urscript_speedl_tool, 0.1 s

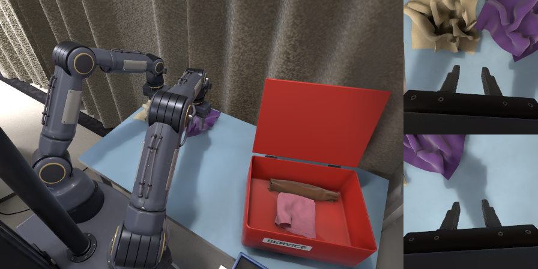R -23 732 768, 1 100 0, 87 0 -49, 40. L -190 748 889, 0 100 0, 93 0 -37, 40. Base. Camera 868, 0 72 70, 100 0 0

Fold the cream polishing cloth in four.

speedl(in_tool([0.005, -0.015, 0.001, 0.00, 0.00, 0.00]), a=5) # right
rq_move(163) # right
speedl(in_tool([0.006, -0.014, 0.005, 0.00, 0.00, 0.00]), a=5) # left
rq_move(163) # left
set_base([-0.032, 0.238, 0.20])
